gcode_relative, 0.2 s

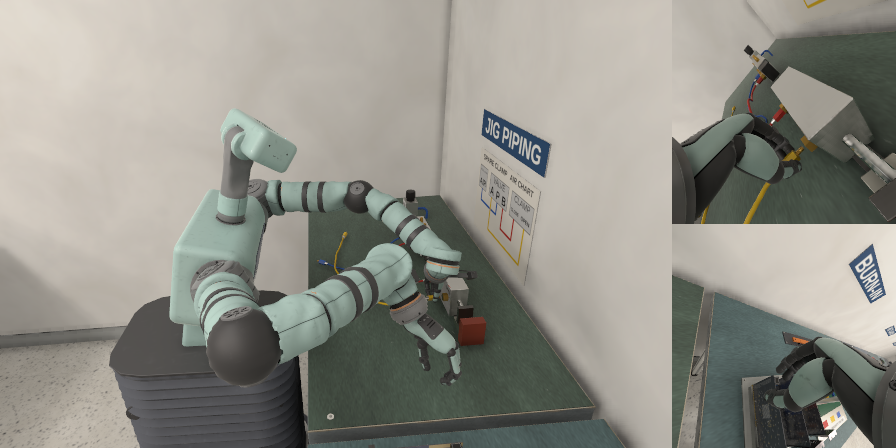R 491 -365 214, 0 0 -100, 71 -70 0, 25, tips 13 20 105, 17 58 105, 3 58 105. L 602 60 57, 0 0 -100, 4 -100 0, 9, tips 14 -27 104, 17 -49 105, 4 -49 103. Base. Camera 316 -907 781, 2 90 -44, 100 -5 -5

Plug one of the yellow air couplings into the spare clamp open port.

T1 G91 G1 X0.0 Y0.0 Z0.0 A0.0 B0.0 C0.0 S24.4
T2 G91 G1 X0.0 Y0.0 Z0.0 A0.0 B0.0 C0.0 S0.0
